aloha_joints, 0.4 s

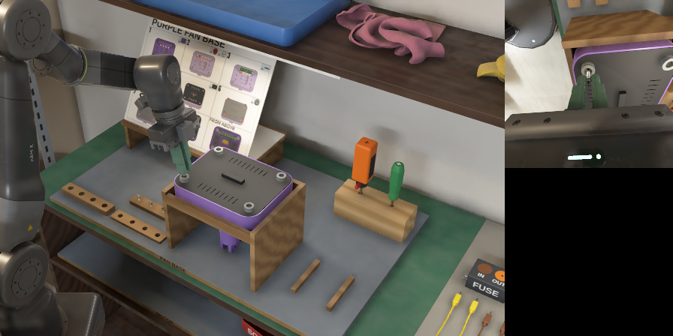R joints 27 26 95 -14 60 104, 391 -294 1034, -12 -17 -98, 82 -57 0, 8. Torso joints 482. Camera -757 -458 1908, 79 1 -61, 1 -100 -1
[0.475, 0.456, 1.666, -0.242, 1.056, 1.823, 0.07, 0.482]

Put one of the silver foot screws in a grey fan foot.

[0.476, 0.465, 1.671, -0.244, 1.043, 1.826, 0.06, 0.482]
